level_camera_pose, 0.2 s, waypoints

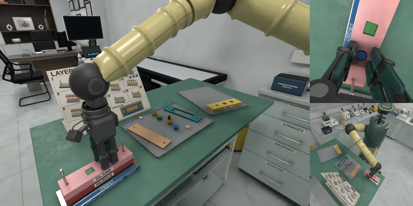R -152 348 352, 0 100 1, -69 -1 73, 29. Camera 431, -1 44 90, 100 2 0
R462587338500600501431499573029

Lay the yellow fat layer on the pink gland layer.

R462582338499600501431499573029
